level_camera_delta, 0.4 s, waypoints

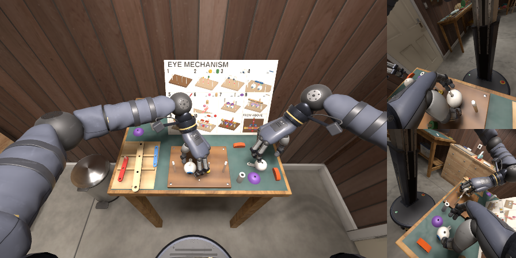R 250 514 287, 6 98 -20, -98 2 -20, 51, tips 15 14 124, 23 80 126, 7 80 125, -10 40 66, -22 39 60. L -9 559 270, -18 96 -19, -73 0 68, 51, tips 15 -14 125, 24 -80 125, 6 -80 126, -10 -42 59, -22 -41 54. Base. Head 0 52. Camera 1472, 0 79 61, 100 0 0

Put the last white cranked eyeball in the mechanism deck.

R501534507494478501499t500500500i500500500m500500500r500500500l500500500 L473440500504484499501t500500500i500500500m500499500r500501505l500501504 B500500500 E500500
